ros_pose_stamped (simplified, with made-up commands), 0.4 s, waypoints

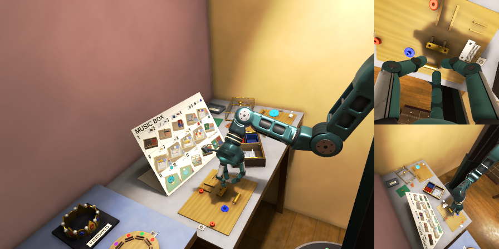R 455 -201 74, 8 2 -100, -86 -50 -8, 27, tips 0 -29 153, 16 9 152, -15 9 153. Base. Camera 727 496 734, -17 -86 -48, -96 25 -10
pose: {position: {x: 0.4549, y: -0.2007, z: 0.0737}, orientation: {x: -0.865, y: 0.500, z: -0.030, w: 0.030}}
gripper: {position: 0.0266}
thumb: {thumb_x: 0.0000, thumb_y: -0.0292, thumb_z: 0.1526}
index: {index_x: 0.0157, index_y: 0.0091, index_z: 0.1522}
middle: {middle_x: -0.0151, middle_y: 0.0087, middle_z: 0.1526}
base: {forward: 0.0000, left: 0.0000, turn_left: 0.000}

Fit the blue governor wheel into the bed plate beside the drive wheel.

pose: {position: {x: 0.4977, y: -0.1353, z: 0.0601}, orientation: {x: -0.885, y: 0.465, z: 0.000, w: 0.002}}
gripper: {position: 0.0180}
thumb: {thumb_x: 0.0000, thumb_y: -0.0194, thumb_z: 0.1525}
index: {index_x: 0.0147, index_y: 0.0091, index_z: 0.1522}
middle: {middle_x: -0.0134, middle_y: 0.0073, middle_z: 0.1524}
base: {forward: -0.0002, left: 0.0000, turn_left: 0.000}
